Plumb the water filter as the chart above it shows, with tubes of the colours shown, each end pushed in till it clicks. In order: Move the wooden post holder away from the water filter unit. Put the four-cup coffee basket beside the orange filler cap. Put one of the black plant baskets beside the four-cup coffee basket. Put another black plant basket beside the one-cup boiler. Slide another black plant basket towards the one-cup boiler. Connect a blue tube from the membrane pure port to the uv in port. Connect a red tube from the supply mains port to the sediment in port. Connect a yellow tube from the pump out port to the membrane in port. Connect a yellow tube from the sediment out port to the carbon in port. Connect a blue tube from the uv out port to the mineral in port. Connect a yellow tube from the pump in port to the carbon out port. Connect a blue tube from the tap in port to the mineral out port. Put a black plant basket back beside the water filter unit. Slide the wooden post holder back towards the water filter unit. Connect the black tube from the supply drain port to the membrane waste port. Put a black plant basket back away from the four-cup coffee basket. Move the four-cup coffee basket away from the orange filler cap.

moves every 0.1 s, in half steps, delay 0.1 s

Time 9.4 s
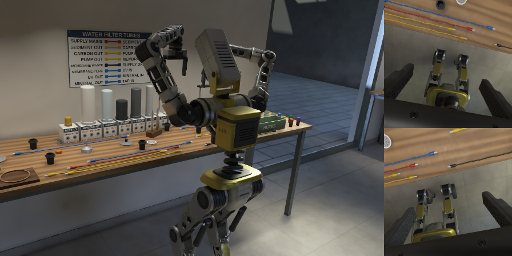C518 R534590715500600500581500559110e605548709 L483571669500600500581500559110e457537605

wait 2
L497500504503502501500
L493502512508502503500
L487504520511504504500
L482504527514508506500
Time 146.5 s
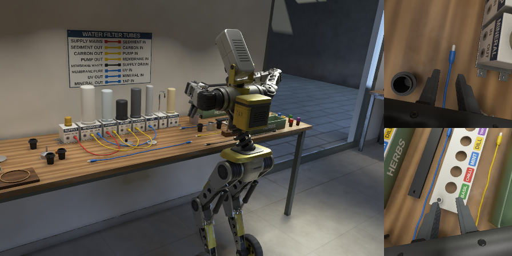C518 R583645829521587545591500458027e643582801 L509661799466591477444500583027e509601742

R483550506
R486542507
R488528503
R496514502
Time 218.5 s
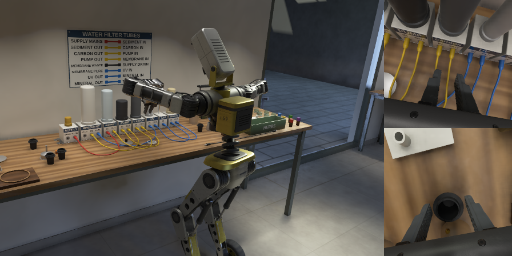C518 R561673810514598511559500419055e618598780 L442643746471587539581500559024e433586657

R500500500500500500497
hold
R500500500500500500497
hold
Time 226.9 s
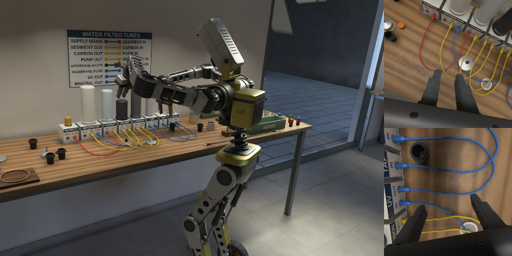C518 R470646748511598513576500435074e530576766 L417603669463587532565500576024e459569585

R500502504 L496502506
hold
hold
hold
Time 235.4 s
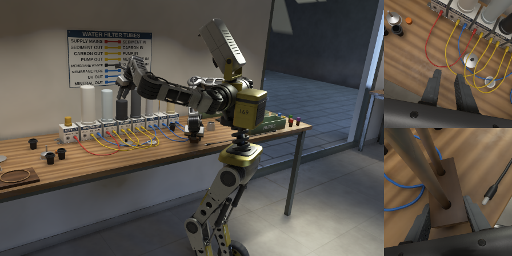C518 R516673721507571570600499491050e513594744 L418603665462587531563500578024e462569582

R453500463500474500500
R454500465500474500500
R456502470501476502500
R458504474501478502500
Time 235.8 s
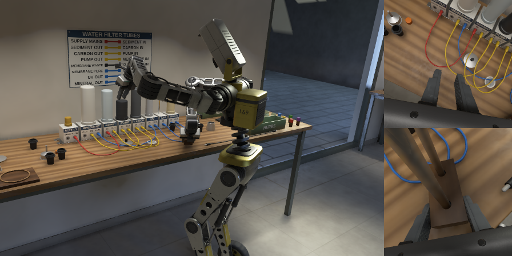C518 R507673714494571570600499509050e509594735 L418603665462587531563500578024e462569582

R459504476500478500500e496506482
R458504478500478500500e497506484
R458504478500478500500e496500482
R458504478500476500500
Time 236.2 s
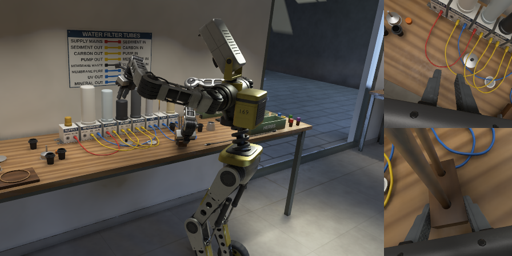C518 R496674708481571568596499528050e508594730 L418603665462587531563500578024e462569582

R459506485500478500500
R459508493501480502500e501506502
R466510508501484502500e506516522
R477510520500488500500
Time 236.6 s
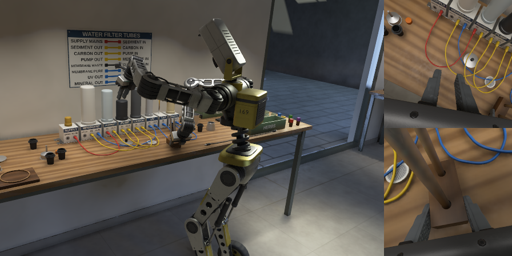C518 R487676705470571564590499543050e507594728 L418603665462587531563500578024e462569582

R480508528500492500500
R480506532
R480506537
R478504542499504498500
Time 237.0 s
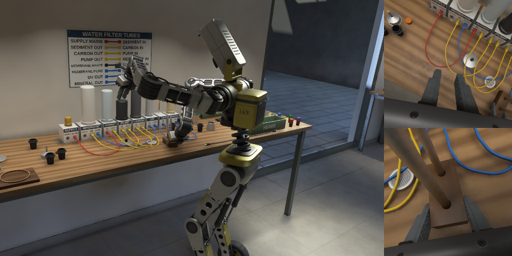C518 R482678711466570563588500548050e509595732 L418603665462587531563500578024e462569582

R476504545499506498500
R475504544497508499500
R476502541497508499500
R475502539497510499500
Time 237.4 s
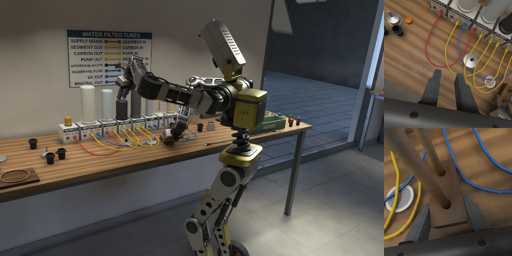C518 R477678721469570564590500543050e510593738 L418603665462587531563500578024e462569582

R476502537499512498500
R477502531499514498500
R479502526497516499500
R483502524497516499500
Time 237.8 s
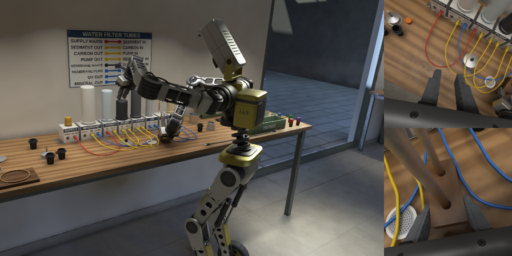C518 R471678728476570567594500535050e511593740 L418603665462587531563500578024e462569582

R484502521499514498500
R484502521500514500500
R483502520500516500500
R483502520499516498500
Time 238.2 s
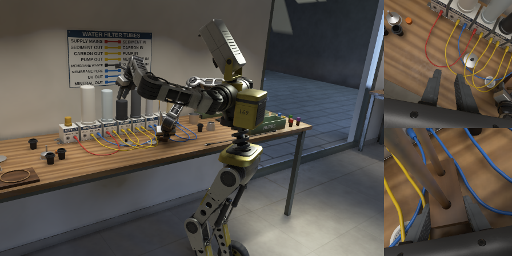C518 R468678733483570569597500523050e511594740 L418603665462587531563500578024e462569582

R482502518497514499500
R482502518498514501500
R482502518500516500500
R483502515500516500500
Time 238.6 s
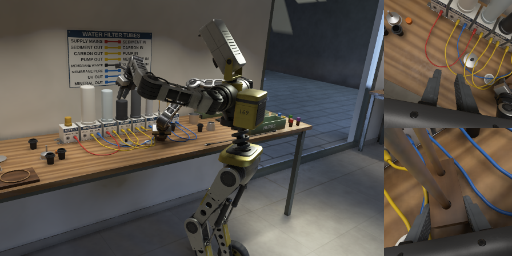C518 R465678736491570570599500514050e511596738 L418603665462587531563500578024e462569582

R485502514498514501500
R486502512498514501500
R486502512500516500500
R487502511500516500500
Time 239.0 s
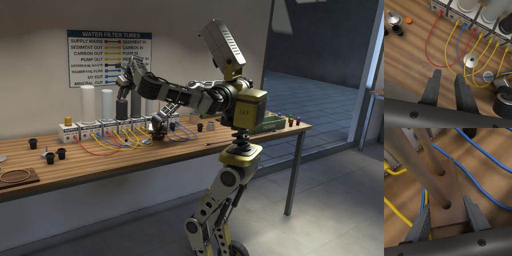C518 R461678739500570571600500500050e510599735 L418603665462587531563500578024e462569582

R487502509497514499500
R487502511498512501500
R492502506500508500500
hold
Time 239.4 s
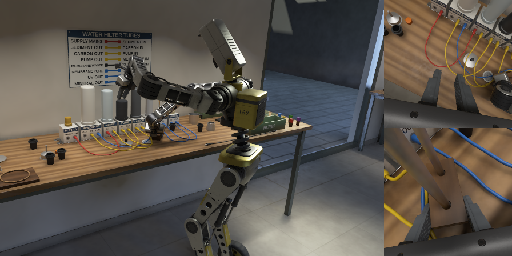C518 R459678740508571570599500490050e509602731 L418603665462587531563500578024e462569582

R497502504500500500500
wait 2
R494502505500504500500
R492502506500508500500
R494502505
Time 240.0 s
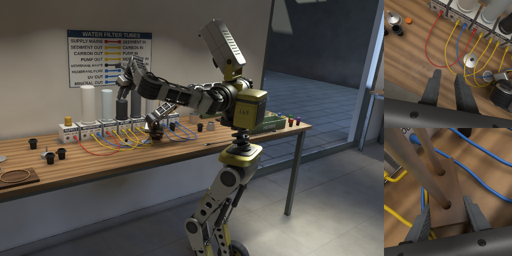C518 R458678740509571570599499488050e509603729 L418603665462587531563500578024e462569582

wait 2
R498500505
hold
R498498505
R498496505501500502500
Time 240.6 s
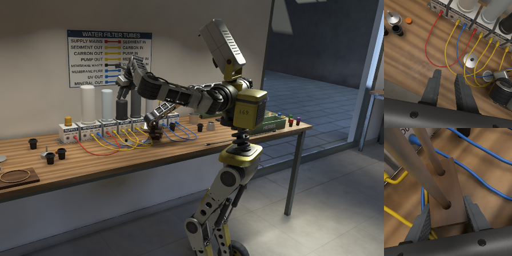C518 R458678740511571570599499485050e509604728 L418603665462587531563500578024e462569582

hold
hold
R497496504
R496496506
R495498509
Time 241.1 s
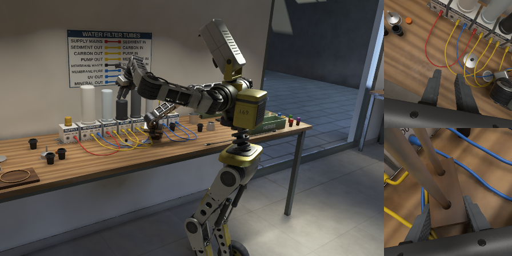C518 R458678741511571569599499485050e509604729 L418603665462587531563500578024e462569582

R495498509
R496500506501498502500
R497502504
R497502504
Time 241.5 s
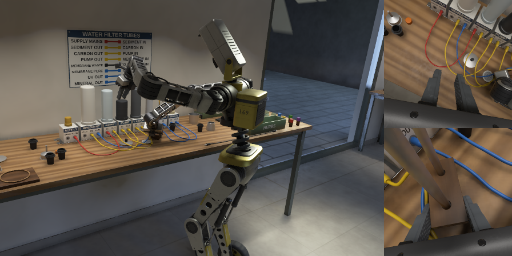C518 R457678741511571570599500485050e509604729 L418603665462587531563500578024e462569582

R497504504
hold
hold
R500500500500500500500
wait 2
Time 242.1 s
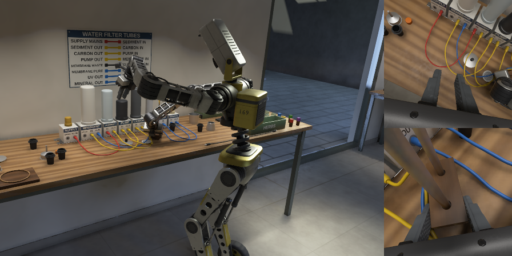C518 R457678741511571570599500485050e509604729 L418603665462587531563500578024e462569582

hold
R500500500
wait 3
R498500501500500500510
R497502504501500502508
R496502506
hold
hold
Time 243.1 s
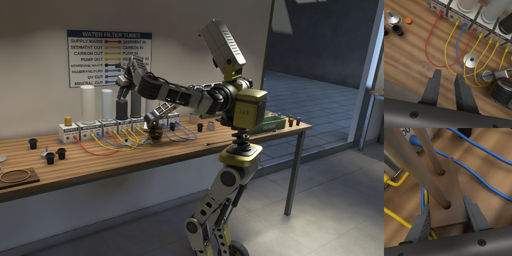C518 R457678741510571570599500485050e509604729 L418603665462587531563500578024e462569582

hold
hold
hold
hold
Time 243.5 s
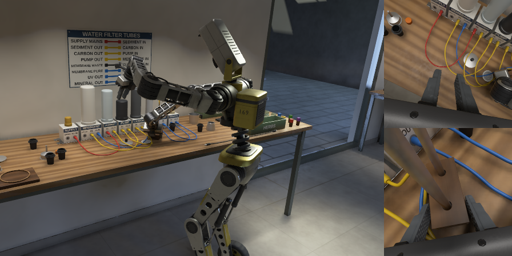C518 R457679742510571570599500485058e509604729 L418603665462587531563500578024e462569582

R499496498e502508504
R497492495e504506505
R498490492
R498486487
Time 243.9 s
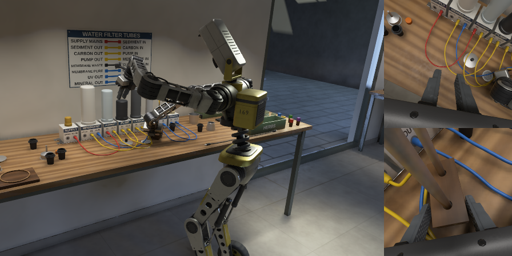C518 R457678741510571570599500485058e509605729 L418603665462587531563500578024e462569582

R497484486
R497482484
R497474479
R496468473
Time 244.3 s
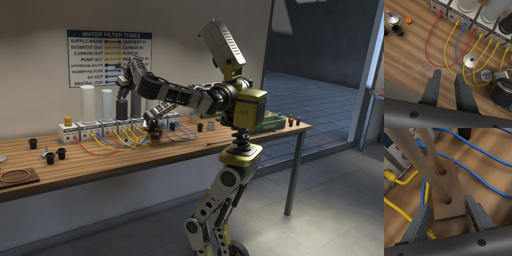C518 R457674738510571570599500485058e509603729 L418603665462587531563500578024e462569582

R495462471
R496460469500498500500
R497454466
R497454466500500500500
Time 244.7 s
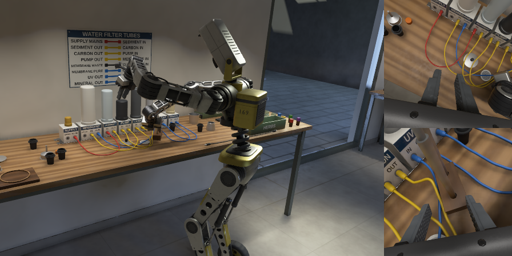C518 R456665731509571570599501486058e508598727 L418603665462587531563500578024e462569582

R497462475
R498476483
R498490492
hold
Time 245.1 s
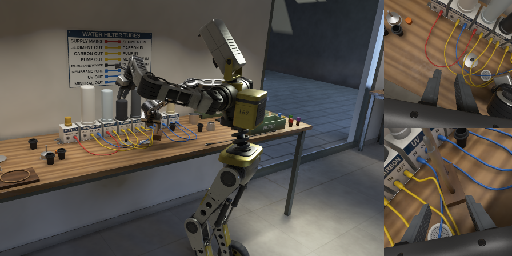C518 R455658726509571570599501486058e507594725 L418603665462587531563500578024e462569582

hold
hold
R504502500500496500460
R507502501498490501460
R514504502496480500460
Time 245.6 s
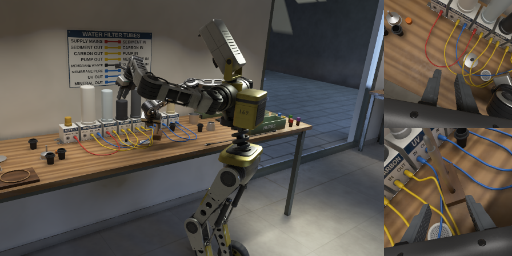C518 R455658726508571570599501487056e507594725 L418603665462587531563500578024e462569582

R521508501493472499475
R525508501491466500500
R526508503491464500500
R527510500492464497500
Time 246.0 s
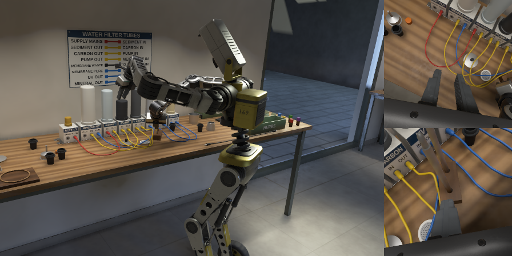C518 R459659726494574567600501507000e509589736 L418603665462587531563500578024e462569582

R529510499492464497500
R529510499492462497500
R529508499491462495500
R529510499491464495500
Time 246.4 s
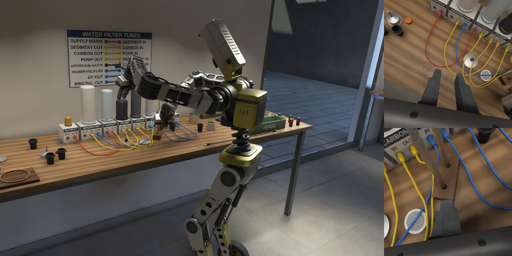C518 R465662727477578558594501535000e514585747 L418603665462587531563500578024e462569582

R527510500493464495500
R522514505493464495500
R518516509493464495500
R514520515495464494500
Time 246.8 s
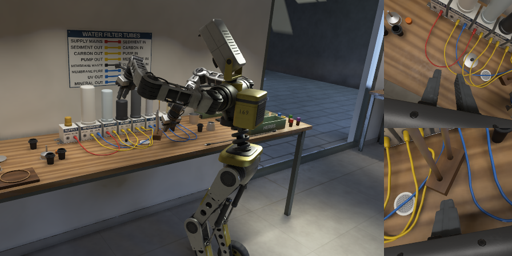C518 R471663727467582547582500557000e521583757 L418603665462587531563500578024e462569582

R511522517495464494500
R506524517495470494500
R501526515496476495500
R492536515498486496500
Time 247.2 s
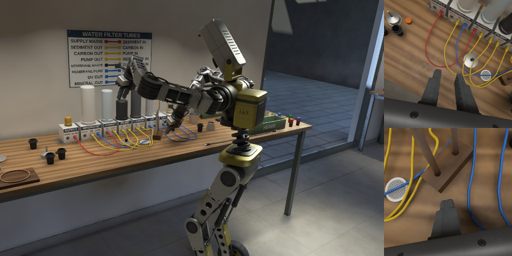C518 R474669730459586532562500579000e527582764 L418603665462587531563500578024e462569582

R484542517499494498500
R482540513
R485530510
R487516509
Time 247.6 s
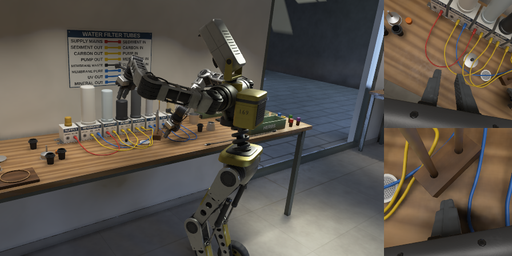C518 R471677733459587528556500583000e528587765 L418603665462587531563500578024e462569582

R487504509
R489500505
R489498505
R489498505
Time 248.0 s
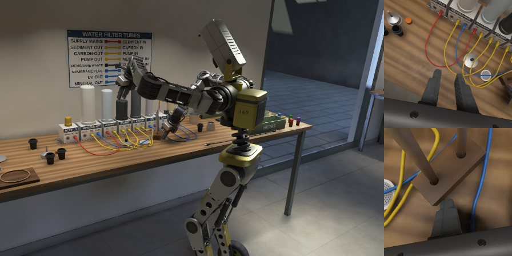C518 R468679735459587528556500583000e527588765 L418603665462587531563500578024e462569582

R487498506
R488500503
R490500503
R493500504
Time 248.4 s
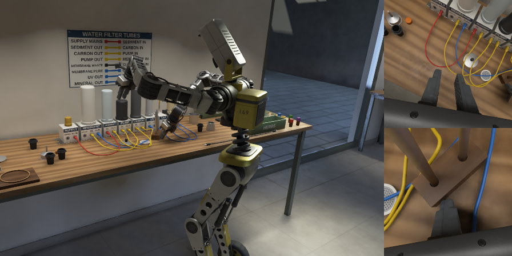C518 R466679736459587528556500583000e527588764 L418603665462587531563500578024e462569582

R495500504
R497500504
hold
R504496498
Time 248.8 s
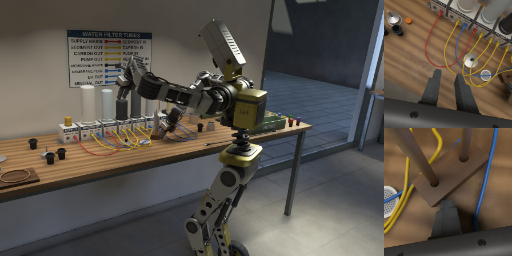C518 R465679736459587528556500583000e527588764 L418603665462587531563500578024e462569582

R512488492
R518474487
R523460484500500500527
R527450482
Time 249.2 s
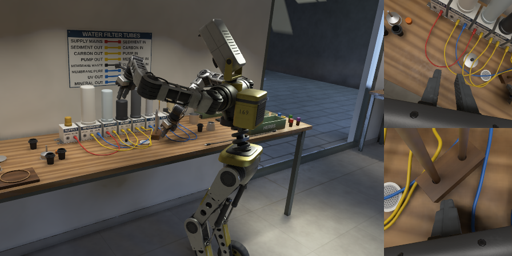C518 R467676735459587528556500583000e527586765 L418603665462587531563500578024e462569582

R527446482
R527446482
R526450480
R520462486
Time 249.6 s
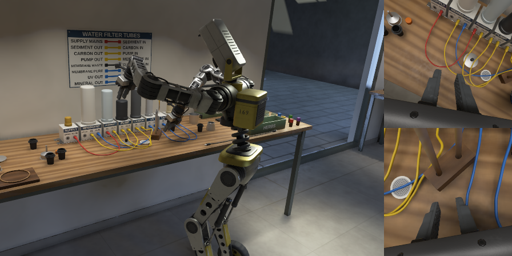C518 R474663731458587528556500583027e530579767 L418603665462587531563500578024e462569582

R513474491
hold
R502498499
hold
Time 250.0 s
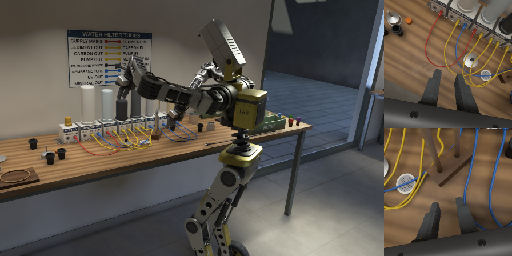C518 R476658729459587528556500583027e532575767 L418603665462587531563500578024e462569582

hold
R500500504500502500500 L503504501500496500503
R499498512500506500500 L508508503500490500500
R500496522500512500500 L514516506500480500500
R500494531500516500500 L520524508500472500500
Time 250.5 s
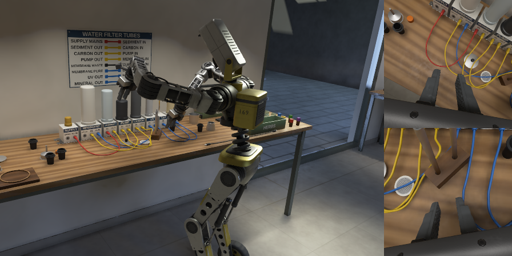C518 R476658730459587529558500582027e532575767 L418604665461587529560500580027e462569582

R499492543500520500500 L523528506500468500500
R500492549500524500500 L526530507500464500500
R499492552500526500500e512492507 L527530509500464500500
R500490554500528500500 L527530509500464500500
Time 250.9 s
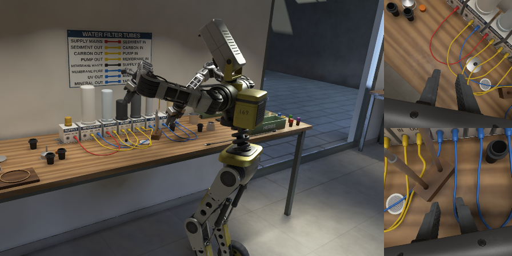C518 R476656740465587535571500570027e535574770 L424610667454587518536500593027e461568586

R500490554500528500500 L528530506500462500500
R500492554500528500500 L528530506500462500500
R500492554500526500500 L529530508500464500500
R501490551500526500500 L528530506500464500500
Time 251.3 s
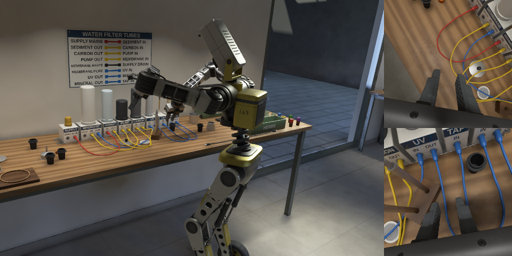C518 R476654752473587542584500554027e538573772 L430617669451587504508500600027e458567593

R501490551502528499500 L529530506500464500500e493494548
R500490554503528501500 L530530507500464500500
R500490554501526502500 L529530508500462500500
R501490551500526500500 L529530508500462500500
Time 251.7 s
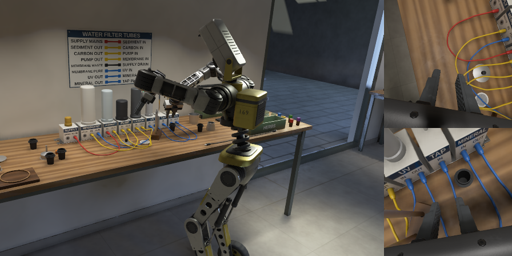C518 R476652764482586547594500535027e540573773 L437624671451587490481500598027e456567603

R501492551500526500500 L530530507500464500500
R500492549500526500500 L532530506500464500500
R501492542500522500500 L530530507500464500500
R501494533500518500500 L531530509500464500500
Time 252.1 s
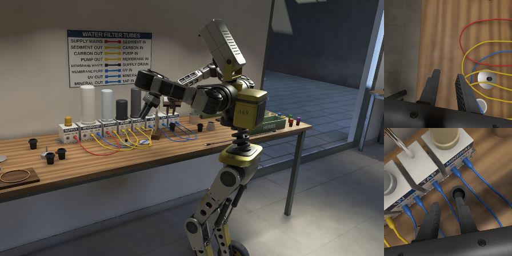C518 R476650775492587549599500516027e541574774 L443630672456587477454500589027e455569614

R500496522500512500500 L531530509500464500500e501506544
R500498513500508500500 L533530508500464500500e506494544
L531530509500462500500e507496541
L531530509502462499500e504510536
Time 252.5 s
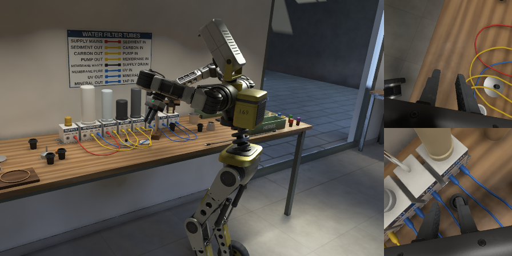C518 R476649779496587550600500507027e541574774 L450636674463587467434500575027e455570624

L531530509502464499500e502520530
L533530508500464500500e505512533
L533530508500464500500e510502538
L532528511500464500500
